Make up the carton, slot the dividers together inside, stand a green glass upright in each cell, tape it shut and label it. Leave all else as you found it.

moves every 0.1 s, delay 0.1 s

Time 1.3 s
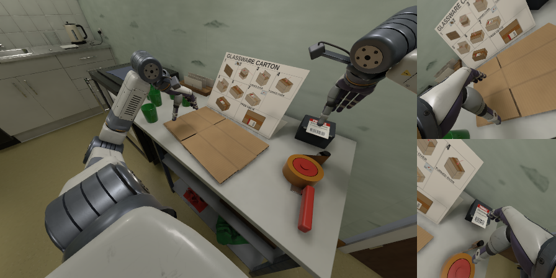C543 R591559343500600500568500573096t515488623i521606624m504606625r487607622l472604602e608532250 L477579377500600500432500427096t515512623i521394624m504394625r487393622l472396602e412590331 E543543

hold
R500499500 L500499500
R500496500e500496500 L500496500e500496500
R500492500e500492500 L500492500e500492500
R500487500e500487500 L500487500e500487500
R500484500e500484500 L500484500e500484500
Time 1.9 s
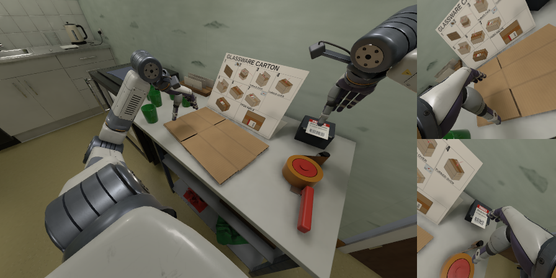C543 R591559343500600500568500573096t515488623i521606624m504606625r487607622l472604602e608532250 L477579377500600500432500427096t515512623i521394624m504394625r487393622l472396602e412590331 E543543

R500480500e500480500 L500480500e500480500
R500477500e500478500 L500477500e500477501
R500473500e499475500 L500473500e500474502
R500474500e499476500 L500474500e500475501
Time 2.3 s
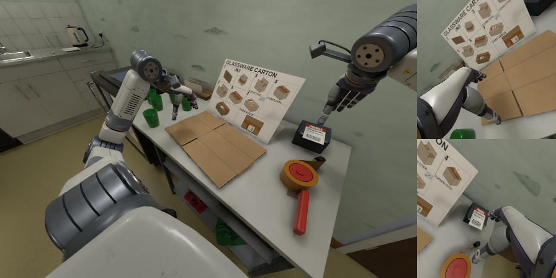C543 R591558343500600500568500573096t515488623i521606624m504606625r487607622l472604602e607532250 L477578377500600500432500427096t515512623i521394624m504394625r487393622l472396602e412589331 E543543

R500476500e500477500 L500476500e500476500
R500477500e500477500 L500477500e500476500
R500477500e500477500 L500477500e500477500
R500477500e500477500 L500477500e500477500
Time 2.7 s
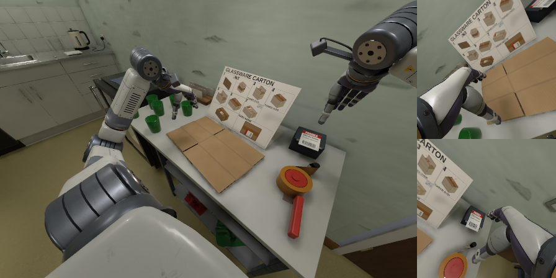C543 R591557343500600500568500573096t515488623i521606624m504606625r487607622l472604602e607531250 L477578377500600500432500427096t515512623i521394624m504394625r487393622l472396602e412588331 E543543

R500477500e500477500 L500477500e500477500
R500479500e500478500 L500479500e500479500
R500480500e500479500 L500480500e500480500
R500480500e500479500 L500480500e500480500
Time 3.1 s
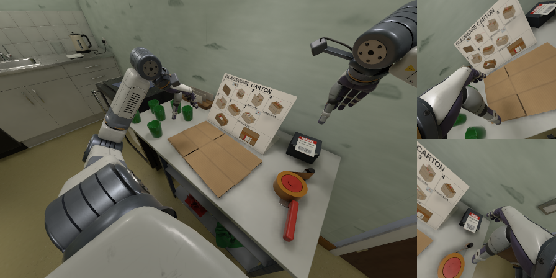C543 R591557343500600500568500573096t515488623i521606624m504606625r487607622l472604602e607531250 L477577377500600500432500427096t515512623i521394624m504394625r487393622l472396602e412588332 E543543

R500479500e500479500 L500479500e500479500
R500479500e500479500 L500479500e500479500
R500479500e500480500 L500479500e500479500
R500480500e500480500 L500480500e500480500
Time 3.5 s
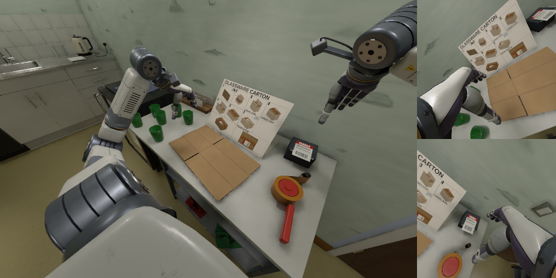C543 R591557343500600500568500573096t515488623i521606624m504606625r487607622l472604602e607531250 L477577377500600500432500427096t515512623i521394624m504394625r487393622l472396602e412588331 E543543

R500480500e500480500 L500479500e500480500
R500480500e500479500 L500480500e500480500
R500479500e500479500 L500480500e500480500
R500479500e500479500 L500480500e500480500
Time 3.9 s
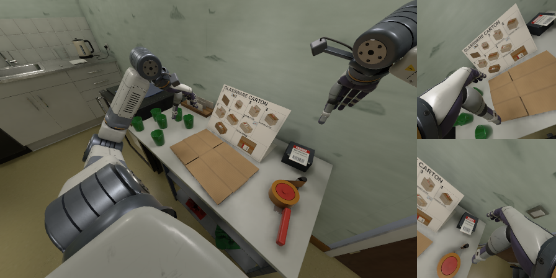C543 R591557343500600500568500573096t515488623i521606624m504606625r487607622l472604602e607531250 L477577377500600500432500427096t515512623i521394624m504394625r487393622l472396602e412588332 E543543

R500480500e500480500 L500480500e500480500
R500480500e500480500 L500480500e500480500
R500481500e500481500 L500481500e500480499
R500480500e500480500 L500479500e500479499
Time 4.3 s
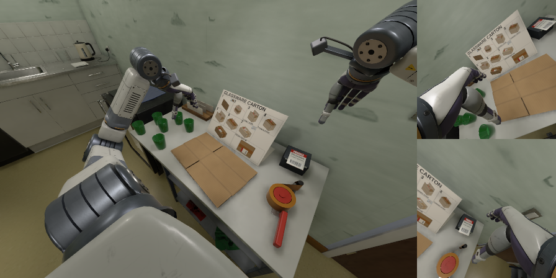C543 R591557343500600500568500573096t515488623i521606624m504606625r487607622l472604602e607531250 L477577377500600500432500427096t515512623i521394624m504394625r487393622l472396602e412588332 E543543

R500478500e500478500 L500477500e500478500
R500477500e500478500 L500477500e500478500
R500478500e500478500 L500478500e500478500
R500479500e500478500 L500479500e500479499
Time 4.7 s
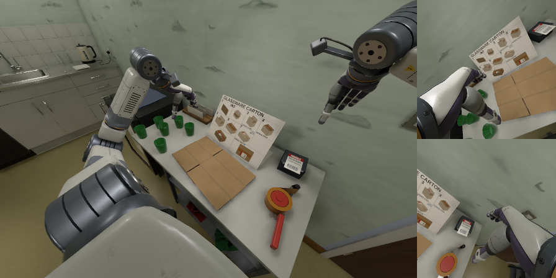C543 R591557343500600500568500573096t515488623i521606624m504606625r487607622l472604602e607531250 L477577377500600500432500427096t515512623i521394624m504394625r487393622l472396602e412588332 E543543

R500479500e500478500 L500479500e500479499
R500478500e500477500 L500478500e500478500
R500478500e500478500 L500478500e500478500
R500480500e500479500 L500480500e500480499
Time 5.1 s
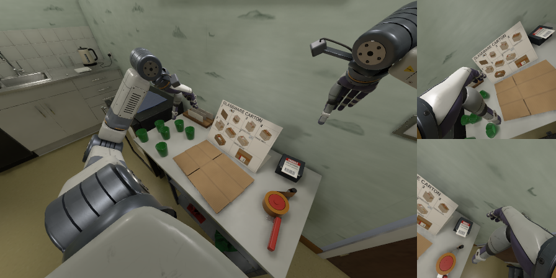C543 R591557343500600500568500573096t515488623i521606624m504606625r487607622l472604602e607531250 L477578377500600500432500427096t515512623i521394624m504394625r487393622l472396602e412589331 E543543

R500483500e501481500 L500483500e501482498
R500488500e501485500 L500488500e501487498
R500492500e501491500 L500492500e500492499
hold
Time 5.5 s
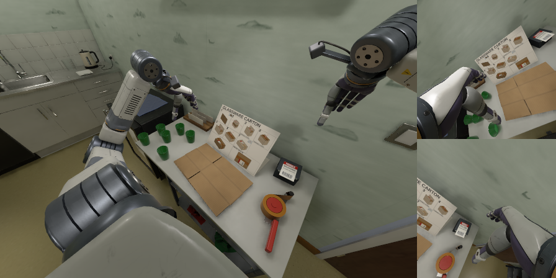C543 R591559343500600500568500573096t515488623i521606624m504606625r487607622l472604602e608532250 L477579377500600500432500427096t515512623i521394624m504394625r487393622l472396602e412590331 E543543

hold
hold
B500502500
B500509500
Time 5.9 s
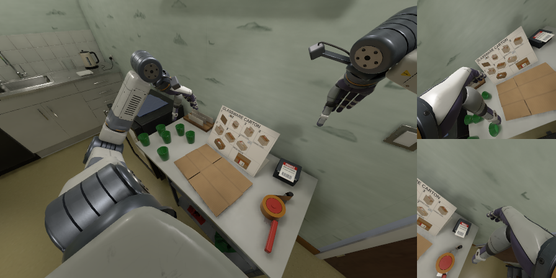C543 R591559343500600500568500573096t515488623i521606624m504606625r487607622l472604602e608532250 L477579377500600500432500427096t515512623i521394624m504394625r487393622l472396602e412590331 E543543

B500519500
B500529500
B500539500
B500548500
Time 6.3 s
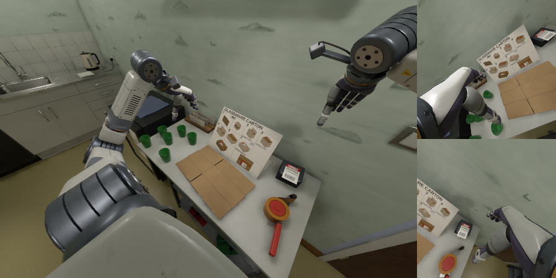C543 R591559343500600500568500573096t515488623i521606624m504606625r487607622l472604602e606532252 L477579377499600500432500426096t515512623i521394624m504394625r487393622l472396602e411590332 E543543

B500555499
B500560499
B499563499
B499566500
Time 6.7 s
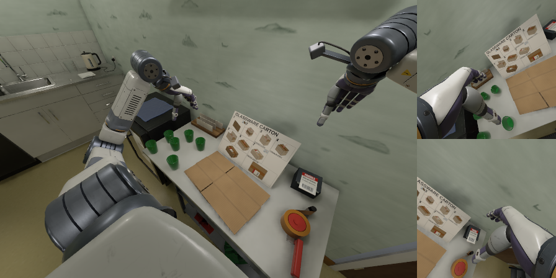C543 R591559343500600500568500573096t515488623i521606624m504606625r487607622l472604602e607532250 L477579377500600500432500427096t515512623i521394624m504394625r487393622l472396602e412590331 E543543

B500566500
B500567500
B500563499
B500560499
